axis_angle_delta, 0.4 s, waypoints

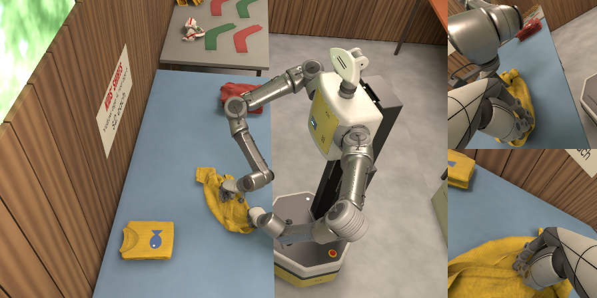R 546 77 34, 0 0 -100, 69 -73 0, 0, tips 21 61 127, 28 62 136, 6 53 132, -11 55 132. L 462 259 83, 1 -7 -100, -14 99 -7, 0, tips 19 -50 133, 28 -56 136, 5 -40 129, -11 -51 131. Base. Camera 877 1109 1590, -19 -64 -74, -97 23 4

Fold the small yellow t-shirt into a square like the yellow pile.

right position: 0.4 -0.2 2.1; rotation: -0.03 0.02 1.00 3.3; thumb: 0.2 2.4 -1.6; index: -0.8 -2.8 -1.3; middle: -0.1 -0.7 -0.3; ring: 0.0 -0.1 0.0
left position: 0.0 0.0 0.0; rotation: -0.73 0.02 0.68 0.3; thumb: 0.6 -3.9 -2.5; index: -1.1 3.0 -1.6; middle: 0.0 0.3 -0.2; ring: 0.0 0.0 0.0
base: 0.0 0.0 0.0
